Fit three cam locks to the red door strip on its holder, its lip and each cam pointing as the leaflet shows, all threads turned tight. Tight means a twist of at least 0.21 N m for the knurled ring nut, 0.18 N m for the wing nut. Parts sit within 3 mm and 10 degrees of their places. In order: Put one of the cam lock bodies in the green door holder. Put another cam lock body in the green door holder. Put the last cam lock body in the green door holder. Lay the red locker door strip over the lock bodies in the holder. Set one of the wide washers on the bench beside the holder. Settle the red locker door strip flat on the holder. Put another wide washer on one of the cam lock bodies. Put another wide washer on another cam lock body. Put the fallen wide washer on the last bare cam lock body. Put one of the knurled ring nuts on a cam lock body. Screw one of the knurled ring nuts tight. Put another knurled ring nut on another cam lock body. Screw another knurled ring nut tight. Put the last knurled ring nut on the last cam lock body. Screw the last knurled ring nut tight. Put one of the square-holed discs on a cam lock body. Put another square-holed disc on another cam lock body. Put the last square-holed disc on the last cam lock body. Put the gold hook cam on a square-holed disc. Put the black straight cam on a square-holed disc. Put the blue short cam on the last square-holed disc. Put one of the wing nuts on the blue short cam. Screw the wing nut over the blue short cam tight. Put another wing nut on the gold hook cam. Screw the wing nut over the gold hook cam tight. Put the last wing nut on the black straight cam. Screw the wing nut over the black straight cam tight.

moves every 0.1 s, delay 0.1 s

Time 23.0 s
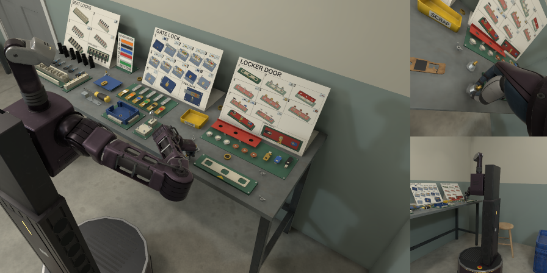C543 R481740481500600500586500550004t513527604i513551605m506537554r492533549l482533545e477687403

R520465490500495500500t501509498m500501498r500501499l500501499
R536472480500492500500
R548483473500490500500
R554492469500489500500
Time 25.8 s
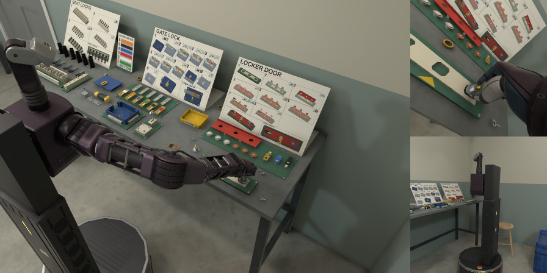C543 R536740450509600502560493579005t513527604i513551605m506538552r491536547l482535543e474664395

R497503501501500493500
R496501501501500495500
hold
R496500501
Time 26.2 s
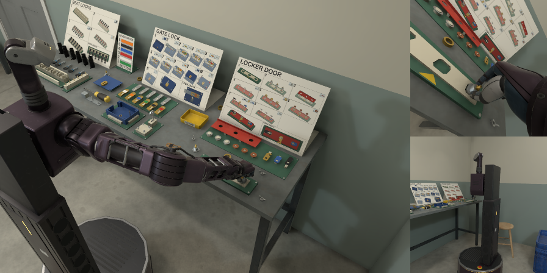C543 R535741450516599503560488579005t513527604i513551605m506538552r491536547l482535543e473661395

R495500501500500501500
R497501500499500503500
R500501501499500506500
R501502501498500509500
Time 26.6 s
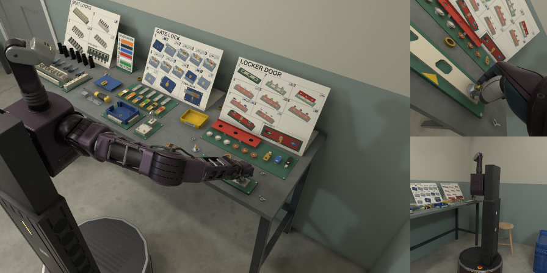C543 R534741450512599503560491579005t513528604i513552605m506538552r491536547l482535543e473663395

R501502502498500510500
R501502502499500509500
R501501501499500507500
hold
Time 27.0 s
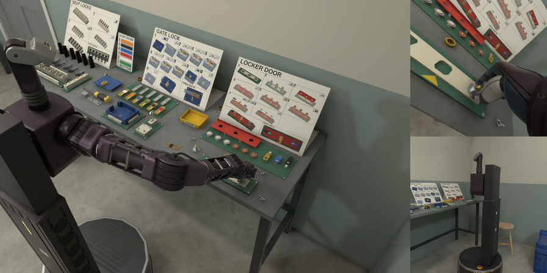C543 R535742450499600501561500580005t513528604i513552605m506538552r491536547l482535543e475668396

R500501501
R500501501
hold
hold
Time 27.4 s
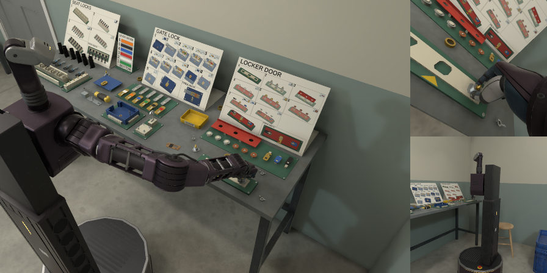C543 R535742450498600501561500580005t513527604i513551605m506538552r491536547l482535543e475668396

Rt501504499i501495499
Rt500501500i500501500
Rt500498500i500503500
Rt500496500i500505500
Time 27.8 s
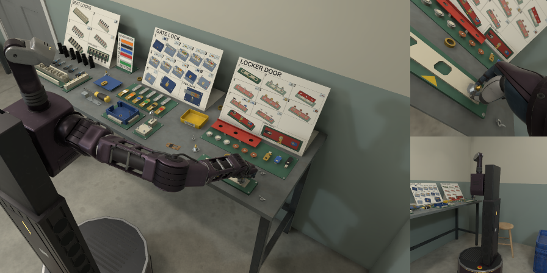C543 R535742450498600501561500580007t513526604i513553605m506538552r491536547l482535543e475668396

Rt500492500i500508500m500500502r500500501l500500501
Rt500491500i500509500m500497504r500499505l501498502
Rt500492500i499509500m500499507r500499504l500498504
Rt500497500m500499506l500499503
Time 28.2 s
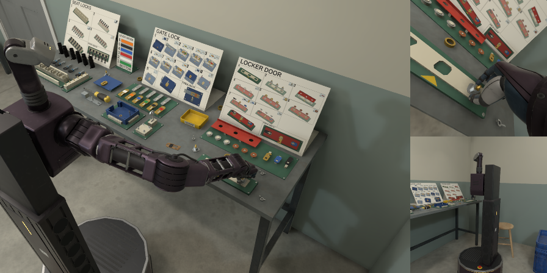C543 R535742450498600501561500580018t513518604i513561605m506536556r491535550l482533545e475668396

R499499501t500501500i500501500m500500505r500498503l500500502
R499498501i500498500m500500503l500501503
R499495501r500499503
R499491501i500498500m500501501l500500501
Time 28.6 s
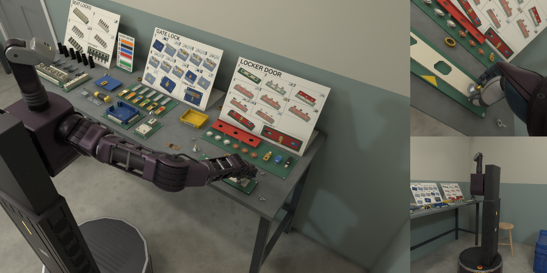C543 R535742450498600501561500580018t513518604i513561605m506536561r491533553l481534548e475668396

R497483502500499500500l501500501
R494474505500497500500r500501501
R485472515500491500500
R472478528500483500500l500499501
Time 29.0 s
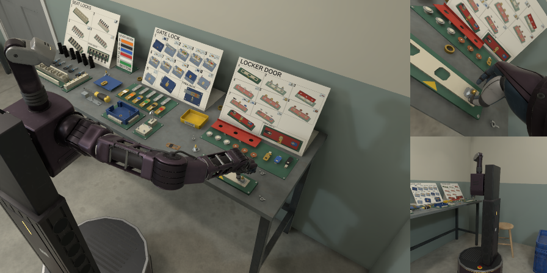C543 R533733453498600501556500583018t513518604i513560605m506537562r491534555l482534549e473663395

R461488538500476500500r500500501
R456495543500470500500
R455499545501466500500
R455500545501464500500
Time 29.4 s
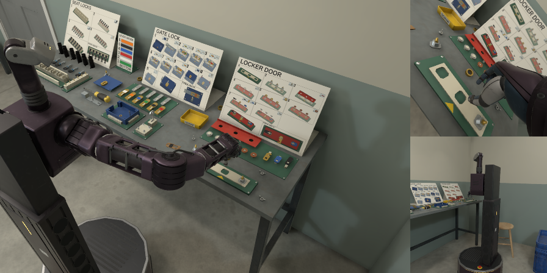C543 R517730469499600500521500598018t513518604i513560605m506537562r492533556l482533550e475667396

R454500545501464500500
R455499545500465500500
R457500542500469500500
R461501538500474500500
